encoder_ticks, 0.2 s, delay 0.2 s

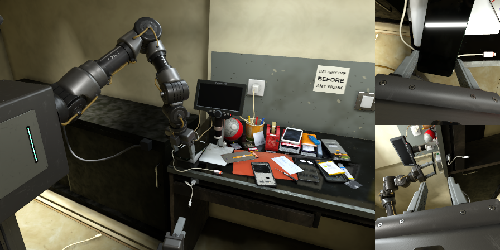R joints 43 -3 -60 60 -43 27 -67, 462 232 768, -18 98 0, 0 0 -100, 43. L joints -26 122 -10 126 -50 -12 29, 332 575 813, 6 27 -96, 97 -24 0, 74. Torso joints 613. Camera 712 -356 1400, -33 84 -42, 93 37 0
2539,2010,1365,2729,1561,2354,1287,43,1750,3432,1933,3484,1475,1915,2374,74,613

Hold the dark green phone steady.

2539,2010,1365,2730,1561,2354,1287,43,1700,3451,2004,3542,1498,1861,2260,64,613
